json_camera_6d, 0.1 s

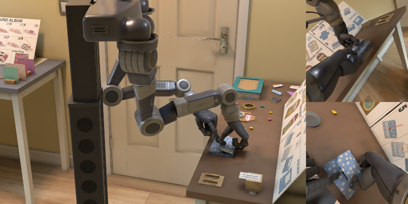R 299 181 1754, -37 87 34, 93 32 19, 24, tips 18 20 106, 16 74 108, 6 44 74, -10 40 66, -22 39 60. L 226 149 1851, 18 96 20, -67 -3 74, 0, tips 32 -78 94, 29 -110 121, 5 -40 64, -10 -38 58, -22 -38 54. Base. Camera 857, -1 -92 -38
{"right": {"position": [0.299, 0.181, 1.754], "rotation": [-0.060, -0.387, 0.920, 0.928, 0.319, 0.195], "gripper": 0.024, "thumb": [0.018, 0.020, 0.106], "index": [0.016, 0.074, 0.108], "middle": [0.006, 0.044, 0.074], "ring": [-0.010, 0.040, 0.066], "little": [-0.022, 0.039, 0.060]}, "left": {"position": [0.226, 0.149, 1.851], "rotation": [-0.719, 0.268, -0.641, -0.670, -0.026, 0.742], "gripper": 0.000, "thumb": [0.032, -0.078, 0.094], "index": [0.029, -0.110, 0.121], "middle": [0.005, -0.040, 0.064], "ring": [-0.010, -0.038, 0.058], "little": [-0.022, -0.038, 0.054]}, "base": [0.000, 0.000, 0.000]}

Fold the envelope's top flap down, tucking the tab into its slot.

{"right": {"position": [0.299, 0.182, 1.755], "rotation": [-0.061, -0.385, 0.921, 0.931, 0.311, 0.191], "gripper": 0.025, "thumb": [0.018, 0.020, 0.106], "index": [0.016, 0.073, 0.107], "middle": [0.006, 0.044, 0.074], "ring": [-0.010, 0.040, 0.066], "little": [-0.021, 0.039, 0.059]}, "left": {"position": [0.226, 0.152, 1.853], "rotation": [-0.719, 0.271, -0.640, -0.673, -0.043, 0.738], "gripper": 0.001, "thumb": [0.032, -0.078, 0.094], "index": [0.028, -0.103, 0.123], "middle": [0.005, -0.040, 0.064], "ring": [-0.010, -0.038, 0.058], "little": [-0.022, -0.038, 0.054]}, "base": [0.000, 0.000, 0.000]}
